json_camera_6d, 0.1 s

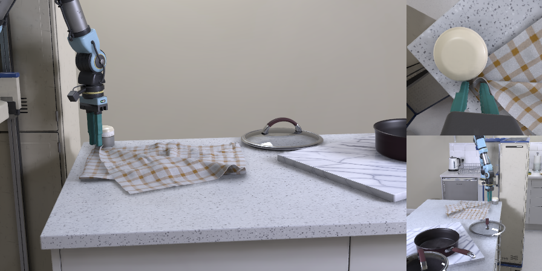R -324 18 1807, 1 97 25, 79 14 -60, 18. Camera 477, -1 -97 -24
{"arm": {"position": [-0.324, 0.018, 1.807], "rotation": [0.615, -0.202, 0.762, 0.789, 0.141, -0.598], "gripper": 0.018}}

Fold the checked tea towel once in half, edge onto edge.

{"arm": {"position": [-0.328, 0.013, 1.810], "rotation": [0.614, -0.202, 0.763, 0.789, 0.141, -0.598], "gripper": 0.018}}
